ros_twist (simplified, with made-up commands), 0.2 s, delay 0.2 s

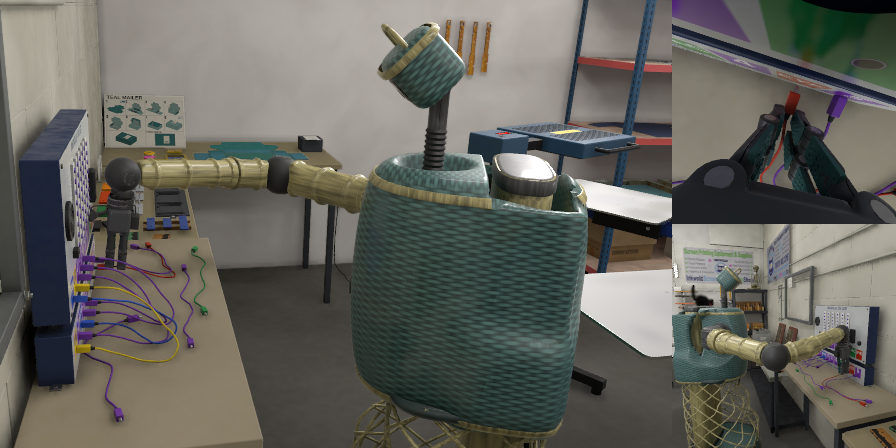R 835 -159 60, 10 5 -99, 41 -91 0, 12. Base. Camera 46 1353 694, 14 -95 -30, -99 -16 5

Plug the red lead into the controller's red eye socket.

twist: {linear: {x: 0.019, y: 0.008, z: -0.002}, angular: {x: 0.00, y: 0.00, z: 0.00}}
gripper: {position: 0.000}
cmd_vel: {linear: {x: 0.000, y: 0.000}, angular: {z: 0.00}}
